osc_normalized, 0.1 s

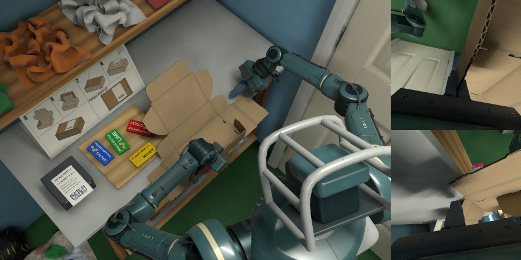R 598 -164 30, 4 69 -72, -100 5 -1, 0. L 392 9 33, 14 -40 -91, 95 32 1, 3. Base. Camera -104 370 1360, 41 -23 -88, -43 -90 3

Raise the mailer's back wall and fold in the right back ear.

[0.042, 0.068, -0.007, 0.021, -0.003, 0.023, 1.00, 0.000, 0.000, 0.000, 0.000, 0.000, 0.000, 1.00, 0.000, 0.000, 0.000]
